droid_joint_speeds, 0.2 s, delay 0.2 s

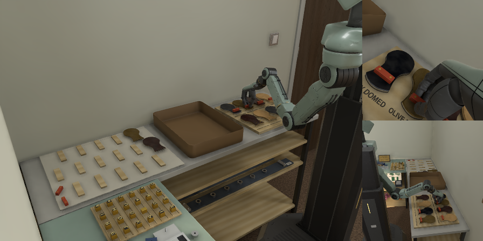R joints 109 30 93 13 -89 -18, -71 -635 53, 0 0 -100, 5 -100 0, 9, tips 19 42 148, 31 70 149, 7 70 149, -14 52 67. Torso joints 564. Base. Camera 1264 693 879, -47 -76 -45, -84 54 -2

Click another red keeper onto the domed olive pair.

[0.00, 0.00, 0.00, 0.00, 0.00, 0.00, 0.89, -0.001, -0.006, -0.003, 0.000, 0.006, -0.003, 0.000, 0.007, 0.002, 0.000, 0.000, 0.000, 0.000, 0.000, 0.000, 0.00]
